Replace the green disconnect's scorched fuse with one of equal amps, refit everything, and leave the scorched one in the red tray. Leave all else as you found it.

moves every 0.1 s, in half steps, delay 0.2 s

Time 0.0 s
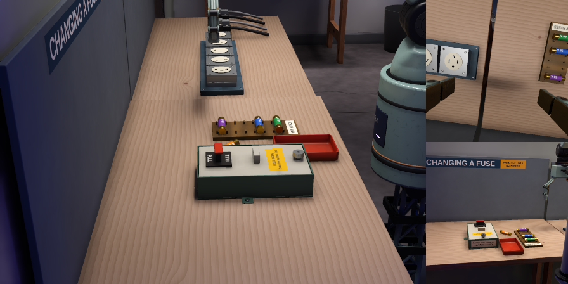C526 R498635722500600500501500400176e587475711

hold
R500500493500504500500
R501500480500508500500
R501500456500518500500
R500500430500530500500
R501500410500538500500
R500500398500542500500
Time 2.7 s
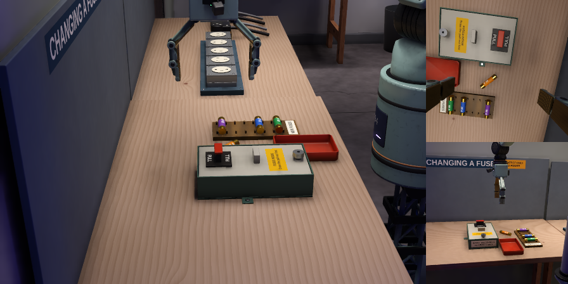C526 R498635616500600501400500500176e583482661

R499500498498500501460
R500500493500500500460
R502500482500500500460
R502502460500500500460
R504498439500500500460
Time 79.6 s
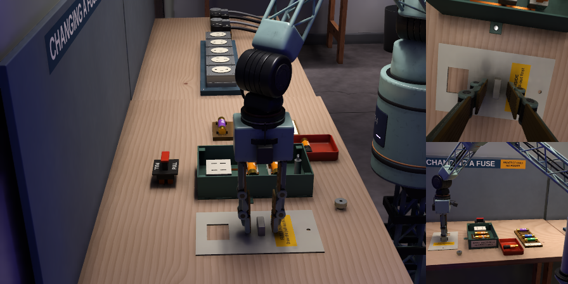C526 R522686527500600500600500501046e578525598

R500500500500500500466
hold
hold
hold
hold
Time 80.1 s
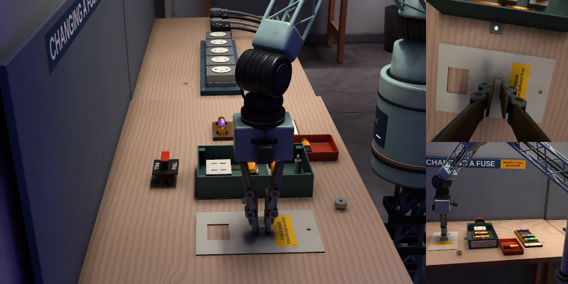C526 R522686527500600500600500501014e578525598

hold
hold
R500488500
R500472500
R501448502
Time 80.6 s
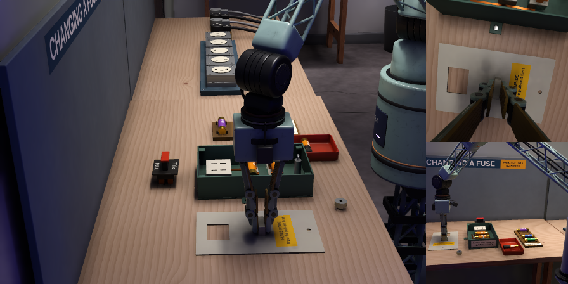C526 R522685527500600500600500501014e578525598

R501432504
R500418517
R499412534
R502424562
R502446584
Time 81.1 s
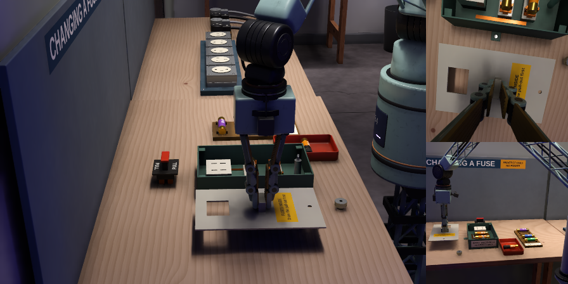C526 R522666531500600499600500501014e583513606

R502472598
R500490605
R502500608
R502500608
R502500608
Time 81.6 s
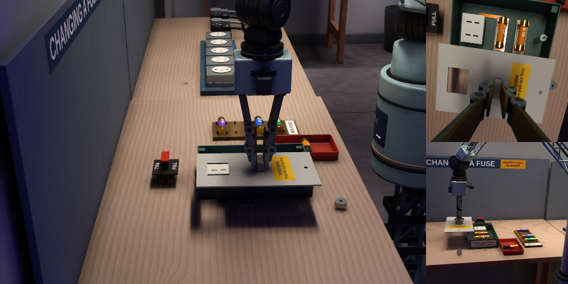C526 R523659556500600498600500501014e585498623

R502502605
R502508594
R501516579
R500522549
R499526520
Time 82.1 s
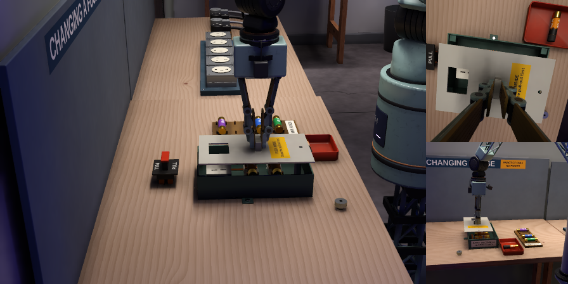C526 R523660582500600498600500501014e585490637

R499518503
hold
R500498500
hold
R500502500
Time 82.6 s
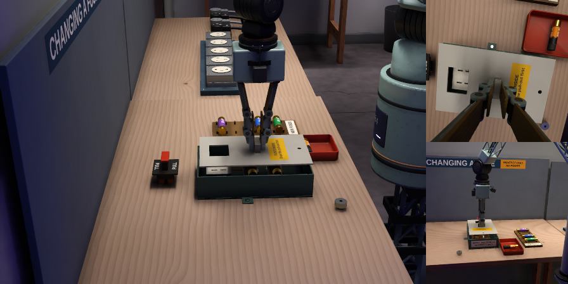C526 R523664585500600500600500501014e583492636

R500510500
R499522498
R497526499
R500522500
R500518500
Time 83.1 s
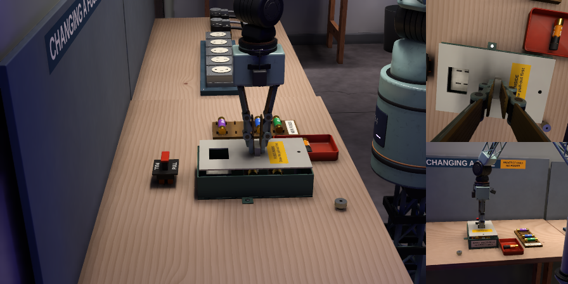C526 R523668585501600500600499501014e582494635

R500516500
R500512500
R500510500
hold
hold
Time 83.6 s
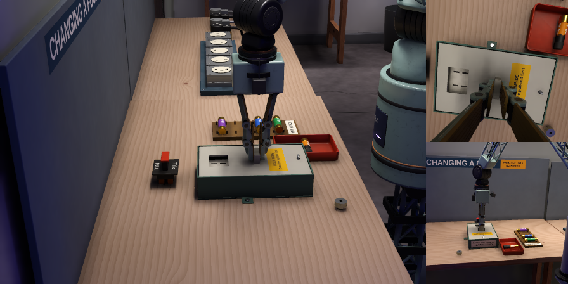C526 R523671585500600500600500501014e580496633

hold
R500504500
R500502500501500502532
hold
hold
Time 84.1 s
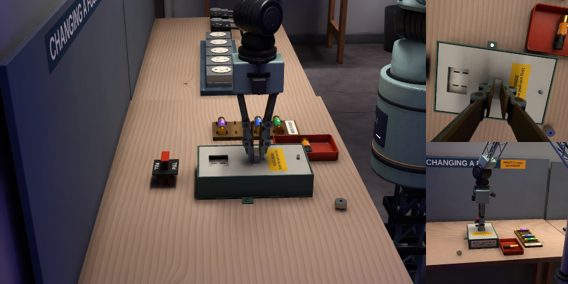C526 R523671585500600500600500501014e580495634

hold
R501498502500500500500
hold
R500498500
R500490500
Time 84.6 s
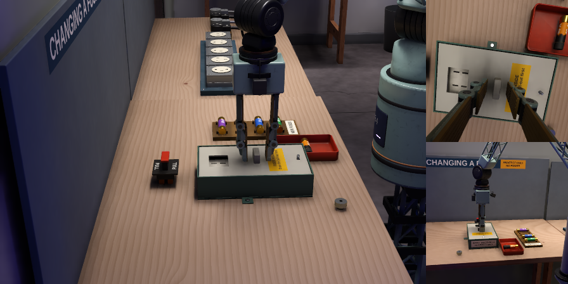C526 R523671585500600500600500501046e580495633

R502476499500498500500
R503454498500492500500
R508442494500482500500
R528452481500472500500
R548470464500462500500
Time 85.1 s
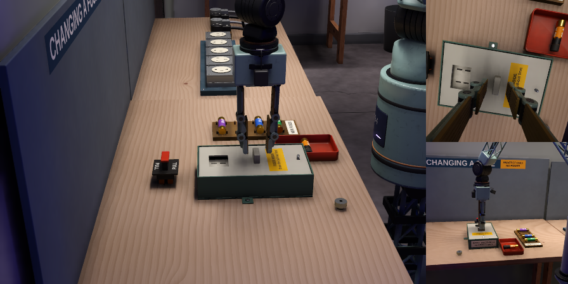C526 R524664584500600500600500505046e583493635

R567490449502456499500
R578498444502454499500
R583500440502454499500
R583500440499454498500
R581500441498454497500
